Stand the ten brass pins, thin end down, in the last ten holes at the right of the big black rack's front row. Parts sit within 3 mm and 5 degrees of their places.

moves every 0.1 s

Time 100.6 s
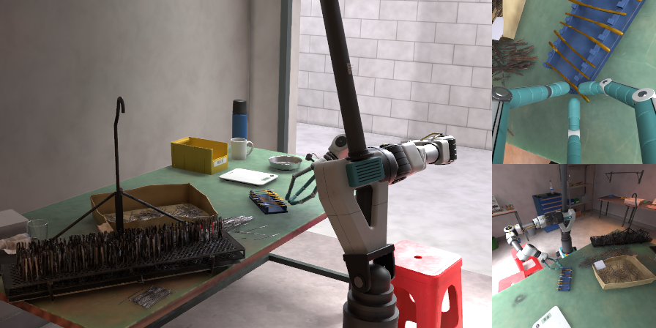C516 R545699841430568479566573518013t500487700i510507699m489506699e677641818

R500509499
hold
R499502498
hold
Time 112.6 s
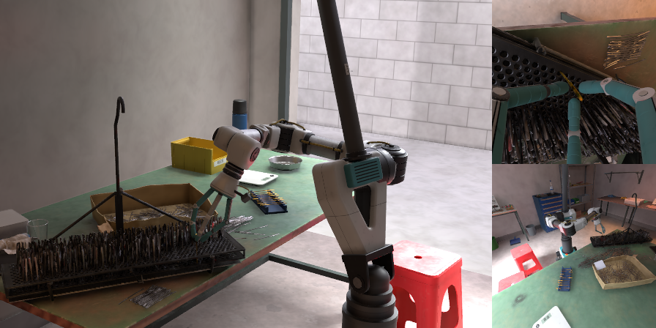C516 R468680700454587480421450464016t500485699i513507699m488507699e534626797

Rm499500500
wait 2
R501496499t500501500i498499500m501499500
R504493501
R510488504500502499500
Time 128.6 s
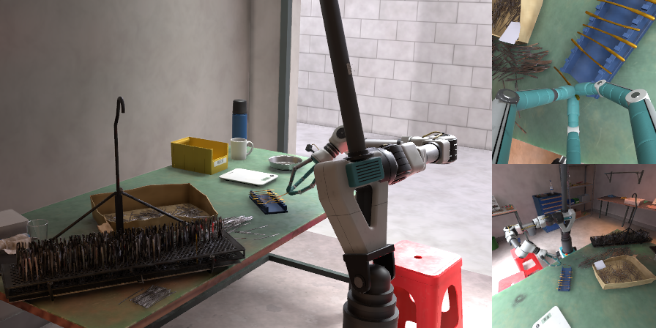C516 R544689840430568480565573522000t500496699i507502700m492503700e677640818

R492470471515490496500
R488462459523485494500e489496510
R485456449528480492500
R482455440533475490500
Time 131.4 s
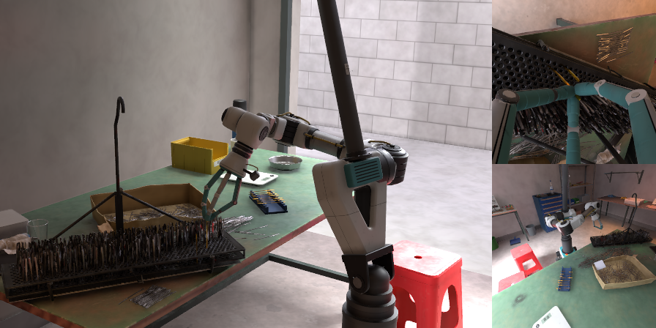C516 R474666704455586476419450471000t500496699i507502700m492503700e538621802

hold
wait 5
R501500499
hold
hold
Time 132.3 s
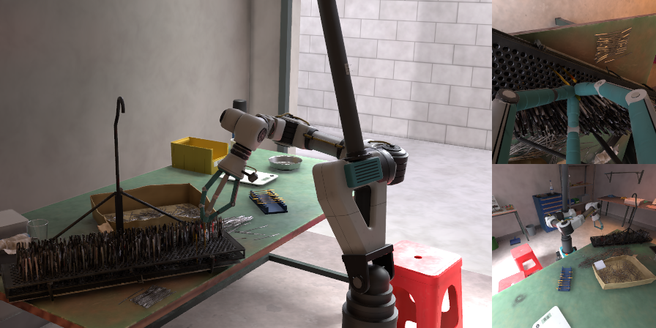C516 R474667703455586476419449471000t500496699i507502700m492503700e537622801

hold
R499500498
R497500497
R494502496
R493503495
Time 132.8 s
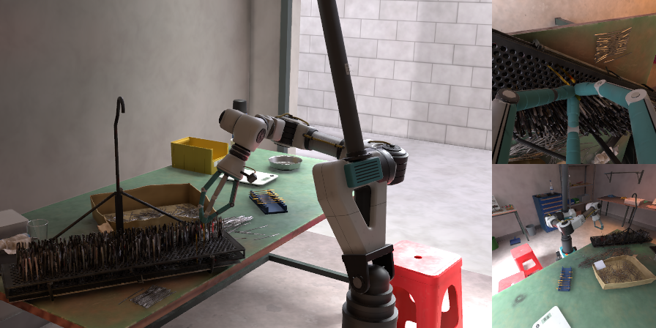C516 R472667702455586476419449471000t500496699i507502700m492503700e537622800

R493504495
R495504496
R497505497
R499505498
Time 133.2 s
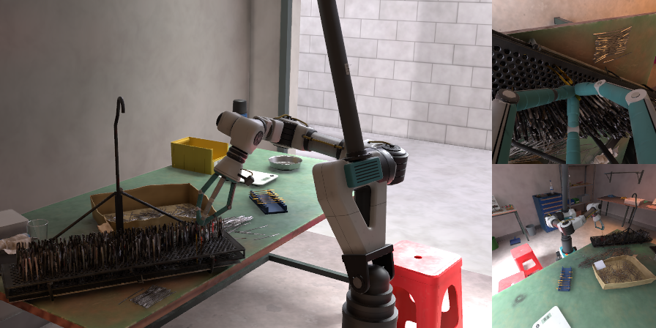C516 R471669701455586476419449471000t500496699i507502700m492503700e536623799

R500504498
R501503498
hold
R500501499
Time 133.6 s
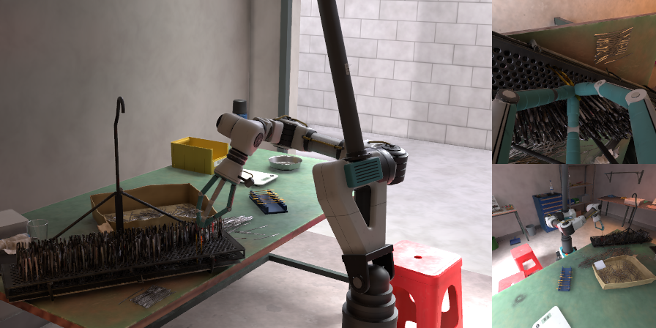C516 R471670701455586476419449471000t500496699i507502700m492503700e536624799

hold
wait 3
R501502499
R501505499
R501511499
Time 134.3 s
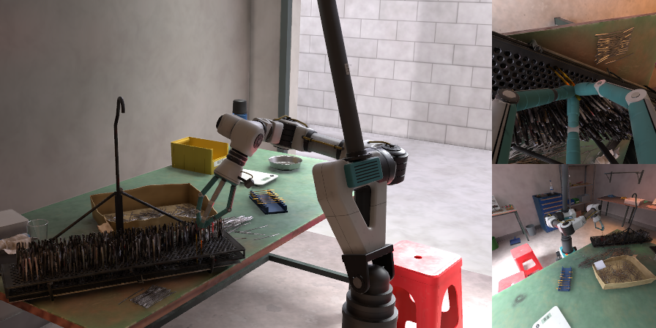C516 R471671701455586476419449471000t500496699i507502700m492503700e536624799

R500515499500501500500
R500517499
R500517499499501500500
R501515499
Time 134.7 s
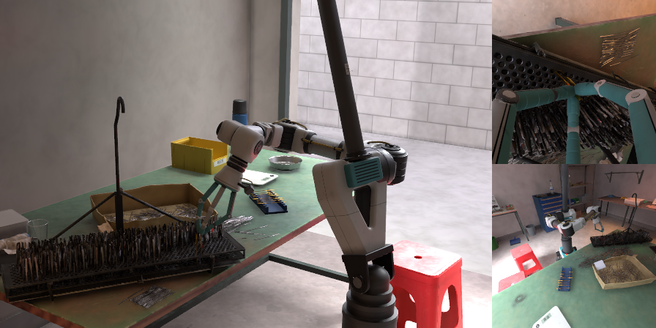C516 R471676701455586476419449472000t500496699i507502700m492503700e536627800

R501512499
R500508499
R500505499
hold
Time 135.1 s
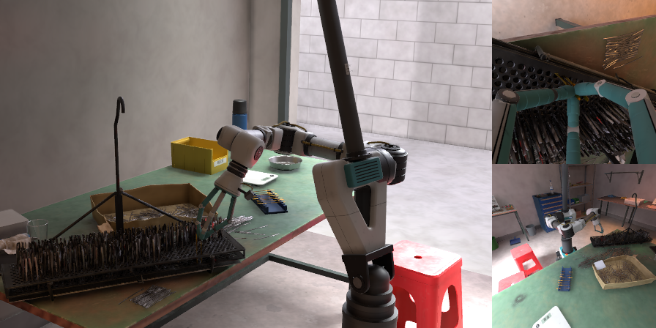C516 R471680701455586476419449472000t500496699i507502700m492503700e536629800

hold
hold
Ri498500499m502499499
Ri500500501m500500501
Rt500499500i501500500m499501500
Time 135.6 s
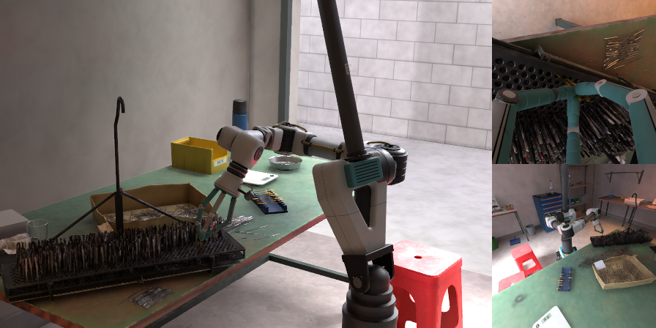C516 R471680701455586476419449472001t500496699i508503700m492504700e536629800

Rt500498500i501501500m498501500
Rt500497500i502501499m498501499
Rt500496500i503502500m497501500
Rt500492501i505504500m495503500
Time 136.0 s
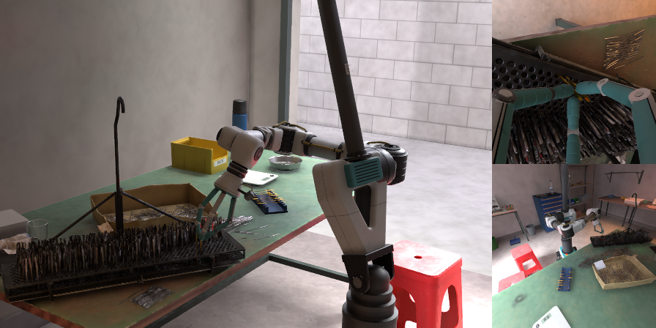C516 R471680701455586476419449472008t500492699i510504700m489505700e536629800

Rm497503500
Rt500495501
Rt500498500
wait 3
R502497499t500502499i497499499m502499499
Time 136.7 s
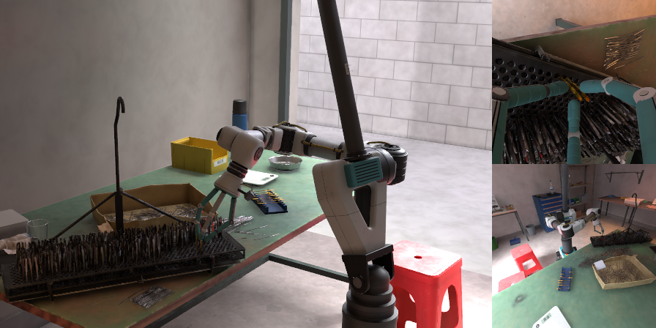C516 R471680701455586476419449472017t500485699i513507700m487508700e536629800

R504493501
R510488504500502499500t500501500
R518483509501504498500
R528479516501508497500
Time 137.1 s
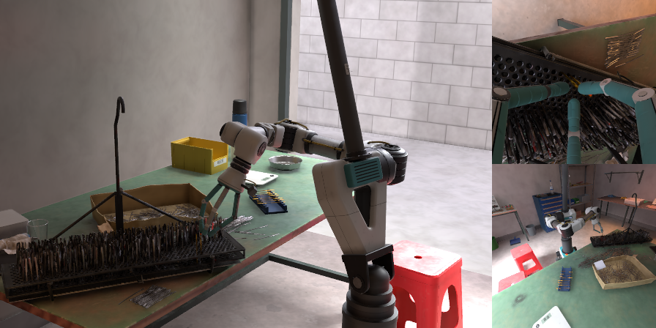C516 R475676704455586477417450474013t500487699i511506699m488507699e537627802

R538475525501513496500
R546475536501518495500
R552477545501523494500
R553481554501526493500
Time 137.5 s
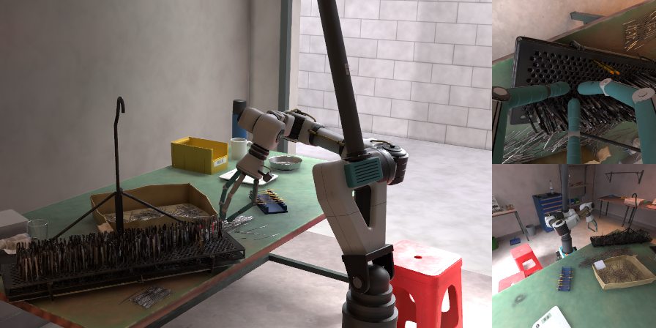C516 R490669717456589487411455492013t500487699i511506699m488507699e544619809

R551484560501528493500
R547488566500528493500
R543490570500528494500
R539494574499528495500
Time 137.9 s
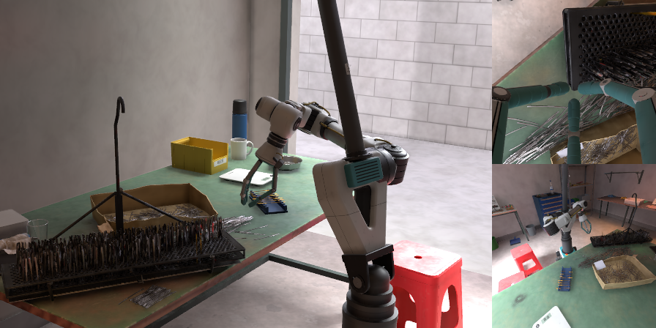C516 R505665740460592500410461521013t500487699i511506699m488507699e559615821

R535496576498528496500
R532499578497527496500
R529502579496526497500
R526505580495526497500e581521530
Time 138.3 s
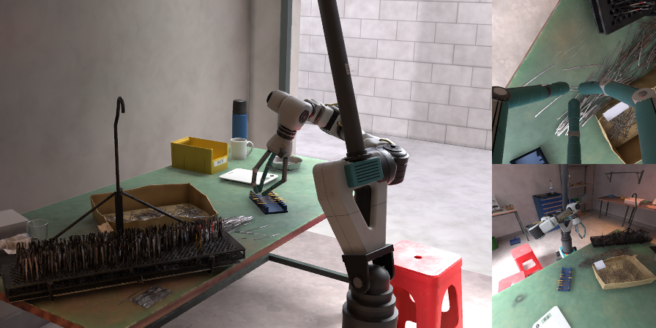C516 R515665767465593508420465549013t500487699i511506699m488507699e581618834

R524507581494526498500
R521510582492525498500
R519512582491525499500
R518516582490524499500
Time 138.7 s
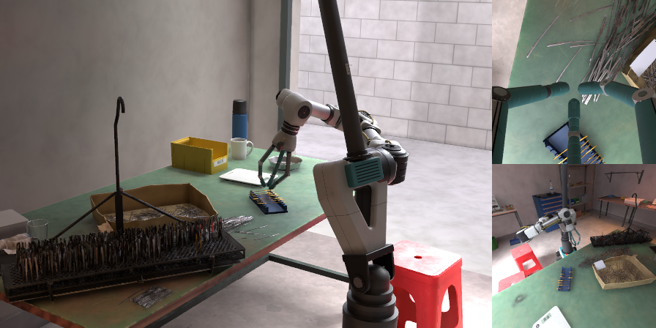C516 R522669795469595508437473573013t500487699i511506699m488507699e608626841

R517519582489524499500
R515524581488524498500
R513528580488523498500e547520495
R512533577488522498500
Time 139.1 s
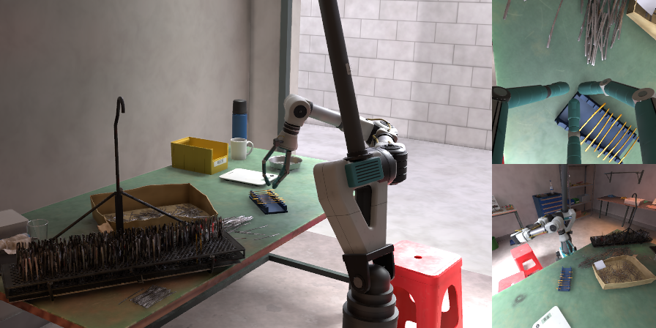C516 R527677822473596502458487590013t500487699i511506699m488507699e627635841

R511536572488520498500
R509535562490517498500
R507532550492514498500
R505525535495510499500
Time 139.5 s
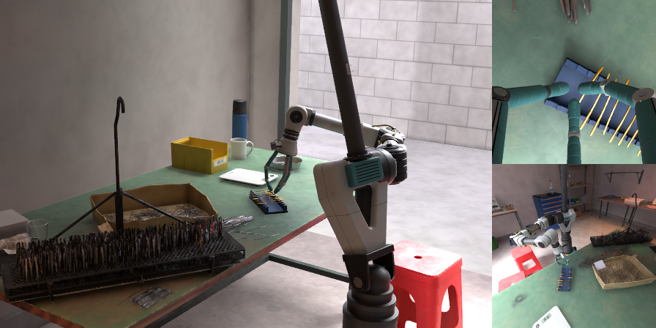C516 R530689842475597495476499597013t500487699i511506699m488507699e634640839

R503517523
R502510512500503500500
hold
hold
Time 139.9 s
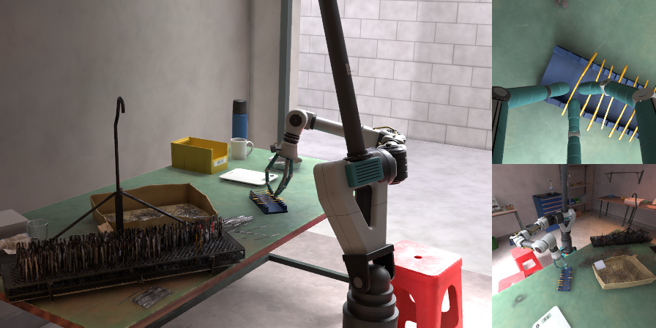C516 R531693846475597494480500598013t500487699i511506699m488507699e635642839

hold
R500498499500500500500
hold
hold
R497501499501500497500
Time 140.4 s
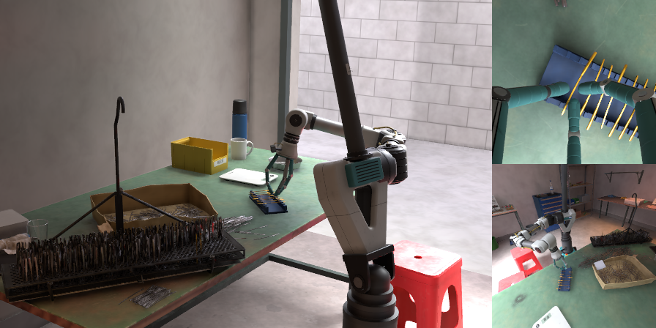C516 R531693846475597494480500598013t500487699i511506699m488507699e635642839

R495503499501500493500
R491508500503500487500
R488511501504500482500
R488513501504500482500
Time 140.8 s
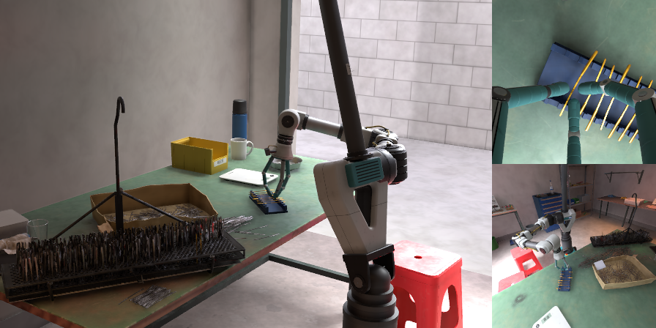C516 R529695847486599497480500598013t500487699i511506699m488507699e626641841

R491515500503499485500
R495514500502500491500
R498513500
R500509499501500498500
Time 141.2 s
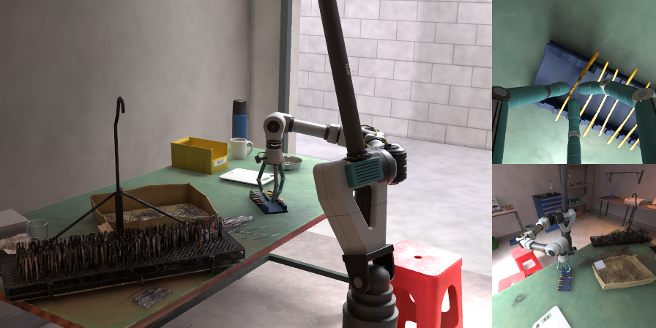C516 R528700848499600499480501598013t500487699i511506699m488507699e616641841

R500506499
hold
hold
hold
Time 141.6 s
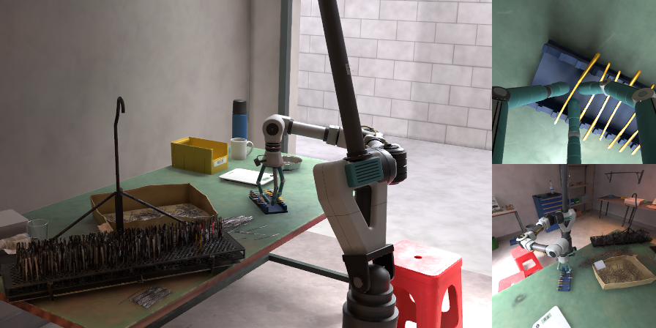C516 R528702848500600500479500598013t500487699i511506699m488507699e615641841

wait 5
Rt500504501i497498501m503498501
R500498498
Rt500505500i496498500m503498500
Rt500507500i495497500m505497500
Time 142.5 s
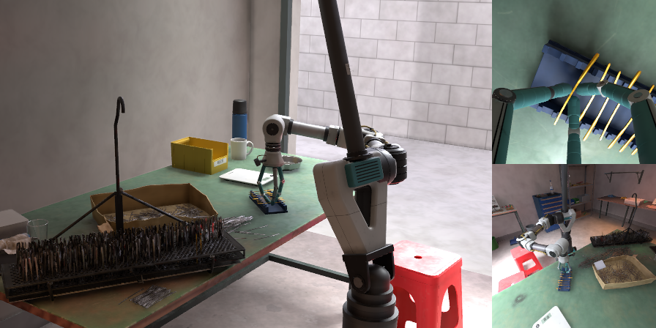C516 R528702847500600500479500598006t500491700i507505700m491505700e615641841

R500498499t500502500i495497500
Rt500501499i495496500m505497500
Rt500505498i497497498m502498499
Rm502498498
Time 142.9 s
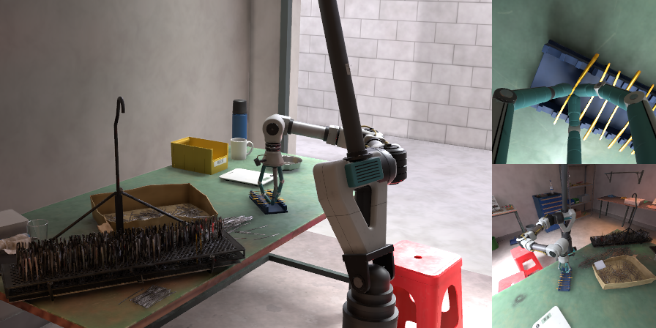C516 R528702848500600500479500598003t500491700i505504700m493504700e615641841

R500497499
R500495499
R500492499
R500488498
